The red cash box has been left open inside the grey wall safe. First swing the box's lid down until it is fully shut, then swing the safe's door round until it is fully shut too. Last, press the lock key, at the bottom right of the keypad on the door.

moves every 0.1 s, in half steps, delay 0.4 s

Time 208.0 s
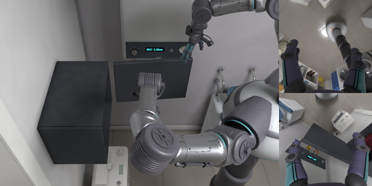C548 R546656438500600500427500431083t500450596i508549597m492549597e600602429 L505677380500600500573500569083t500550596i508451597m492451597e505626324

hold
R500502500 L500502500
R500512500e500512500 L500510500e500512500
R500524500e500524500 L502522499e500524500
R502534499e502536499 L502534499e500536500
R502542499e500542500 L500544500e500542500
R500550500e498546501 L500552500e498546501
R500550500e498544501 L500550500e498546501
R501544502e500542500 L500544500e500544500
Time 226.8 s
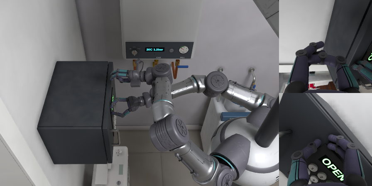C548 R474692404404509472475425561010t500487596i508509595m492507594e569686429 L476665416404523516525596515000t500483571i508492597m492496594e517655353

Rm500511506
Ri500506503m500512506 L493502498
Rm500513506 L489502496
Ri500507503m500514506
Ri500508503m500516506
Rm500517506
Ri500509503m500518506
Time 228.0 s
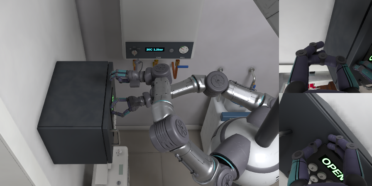C548 R475692404404509472475425561009t500488596i508510596m492507595e569686429 L475665416404523516525596515000t500483571i508492597m492496594e517655353

R528584547504520489500i500494498m500497500 Lt500517502i500488500m500488500
R530584543504522489500m500485498 L500498500t500514501i500488500m500488500
R527582540505522488500i500496499m500484497e516546529 Lt500513500i500487500m500488500
R520584540505522488500e510548518 Lt500513500i500488500m500487500
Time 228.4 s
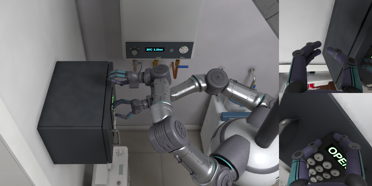C548 R478697405403512477477424561024t500488596i508518599m492529600e571688434 L475665415404523516525596515008t500507594i508488597m492488597e517655353

R514582543504522489500m500492497 L498500501t500512500i500488500m500487500
R512576540505520491500 Lt500512500i500488500m500488500
R509558529504516492500m500498499 Lt500512500i500488500m500488500
R507540521503512495500 Lt500512500i500488500m500488500
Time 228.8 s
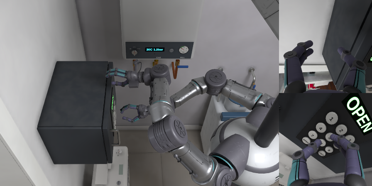C548 R484718416403522495480424562016t500488596i508513597m492517599e574697442 L475665415404523516525596515045t500529596i508472597m492473597e517655353

R505520512 Lt500507500i500491499
Lt500505500
hold
L502500499i500499500
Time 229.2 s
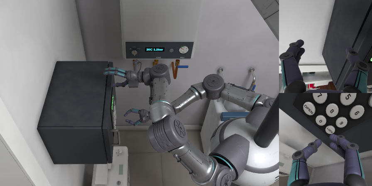C548 R486731423404527508483423562013t500488596i508512597m492512596e575705443 L474665416404523516525596515070t500541596i508460597m492459597e517656353

hold
R499500498
R483502498
R465504498
R461504496
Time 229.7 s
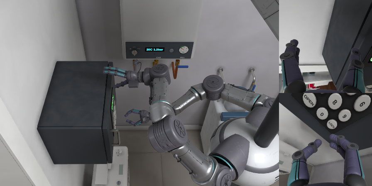C548 R486734425405528511484423561013t500488596i508512597m492512597e575706443 L474665416404523516525596515083t500550596i508451596m492451597e517656353

R467504498
R476502499
R482500500
R483500498
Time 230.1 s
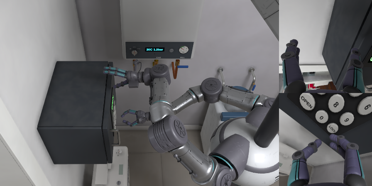C548 R483734425405528511484423561013t500488596i508512597m492512597e573707440 L474665416404523516525596515083t500550596i508450597m492451597e517656353

R483500498
R485500497 L497500500
R489502496i500504503
Ri500506504
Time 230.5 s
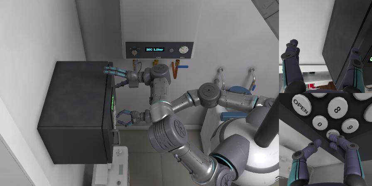C548 R477735425405528511484423561012t500488596i508511596m492512597e570708434 L475665416404523516525596515083t500550596i508450597m492451597e517656353

Ri500508505
R496504495t500498500i500511505m500503500
R519504495500500497500t500494500i500516506m500507500
R550500495t500491500i500522505m500511500
R576486497t500489500i500525502m500512500e547488576
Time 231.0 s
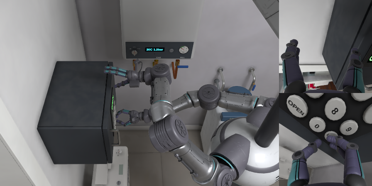C548 R476734425405528511485423562010t500488596i508507593m492512597e569708432 L475665416404523516525596515083t500550596i508450597m492451597e517655353

R588474497t500488500i500511499m500511500e553482573
R574472496t500488500i500506498m500511500 L502500499
R553480495t500488500i500504498m500511500
R529490497t500488500i500507499m500511500 L499500498
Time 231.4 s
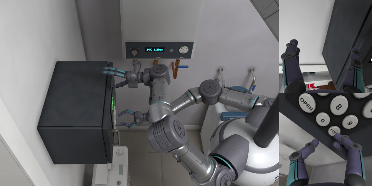C548 R482735424405529511484423562028t500481596i508523599m492519597e571707438 L474665415404523516526595515083t500550596i508450597m492451597e517655353

Rt500488500i500510500m500512500
R503498500t500488500i500511500m500512500
Rt500490501i500511500m500512500
Rt500492500i500508500
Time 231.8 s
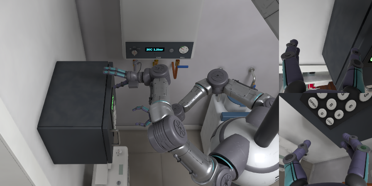C548 R496730424405529511484423562054t500467596i508533597m492532597e580703449 L474665415404523516525596515083t500550596i508450597m492451597e517655353

R500500500
hold
hold
hold
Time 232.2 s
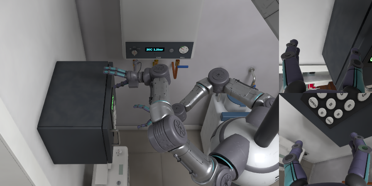C548 R497730424405529511484423562082t500453597i508547597m492547597e581703450 L474665416404523516525596515083t500550596i508450597m492451597e517655353

hold
hold
hold
hold
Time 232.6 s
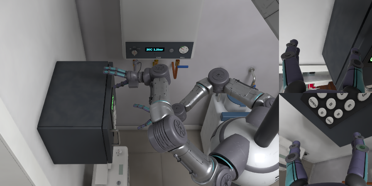C548 R497730424405529511484423562083t500450596i508549597m492549597e581703450 L474665416404523516525596515083t500550596i508450597m492451597e517655353

hold
hold
hold
hold
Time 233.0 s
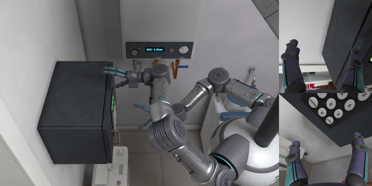C548 R497730424405529511484423562083t500450596i508549597m492549597e581703450 L474665416404523516525596515083t500550596i508450597m492451597e517655353

done
